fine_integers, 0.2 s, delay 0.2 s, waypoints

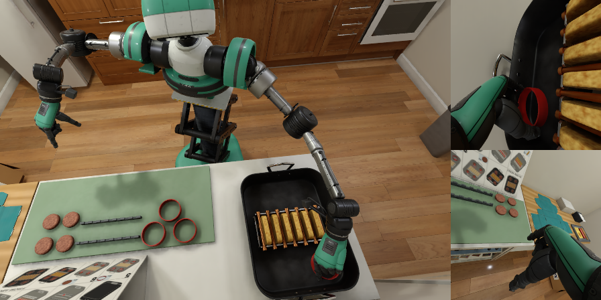R 466 -349 201, 0 0 -100, 98 -18 0, 65, tips 15 -7 125, 15 101 125, 6 44 74, -10 40 66, -21 39 60. L 594 648 59, 18 41 -89, -93 37 -2, 56, tips 14 0 124, 15 -96 127, 6 -44 67, -10 -41 60, -21 -40 55. Base. Camera 721 369 846, -48 -17 -86, -30 95 -2
46580,-34873,20086,-24132,-20065,-53,6466,1510,-725,12453,1493,10127,12512,617,4354,7426,-973,4009,6598,-2092,3880,5980,59425,64775,5857,-15411,22481,3400,5559,1448,42,12410,1504,-9611,12657,640,-4424,6731,-979,-4125,5982,-2147,-4039,5458,0,0,0

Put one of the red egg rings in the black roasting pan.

46505,-34784,20113,-24131,-20065,-51,6482,1510,-732,12467,1488,10130,12543,619,4395,7322,-980,4019,6422,-2069,3870,5985,59485,64584,3457,-15286,22577,3342,4073,1515,-233,12475,1506,-9339,12728,639,-4424,6721,-985,-4136,5949,-2107,-4009,5504,-3,4,-6
